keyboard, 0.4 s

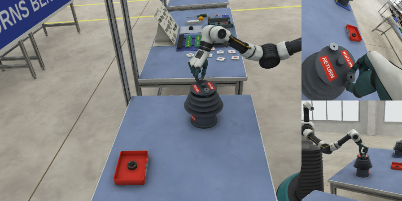R 164 697 1189, 0 100 0, -73 0 -68, 10, tips 14 30 124, 15 66 125, 7 45 63, -10 43 56, -22 41 51. Base. Camera 923, -7 56 83, 99 12 0

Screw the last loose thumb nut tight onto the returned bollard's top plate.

> e42 x10
